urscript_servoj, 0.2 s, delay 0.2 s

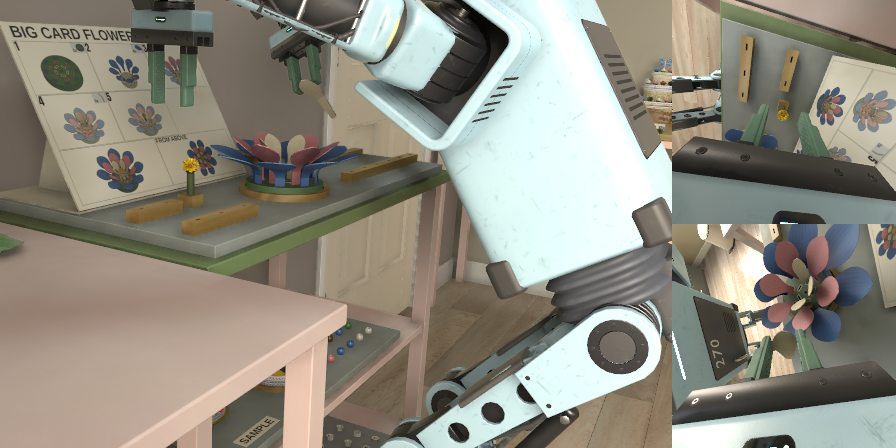R joints 127 32 -81 97 131 -87 -12, 429 -50 1005, -45 42 -79, 86 -4 -51, 33. L joints 153 58 -107 113 -71 93 144, 457 287 991, 0 0 -100, 100 1 0, 42. Torso joints 342. Base. Camera -244 1119 1085, 44 -86 -25, -88 -47 5
servoj([2.2122, 0.5503, -1.4099, 1.6865, 2.2943, -1.5258, -0.2130]) # right
rq_move(179) # right
servoj([2.6757, 1.0036, -1.8663, 1.9733, -1.2329, 1.6199, 2.5189]) # left
rq_move(159) # left
set_torso([0.342])
set_base([0.000, 0.000, 0.0000])

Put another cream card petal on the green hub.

servoj([2.1470, 0.4490, -1.3275, 1.7136, 2.2348, -1.4386, -0.3896]) # right
rq_move(185) # right
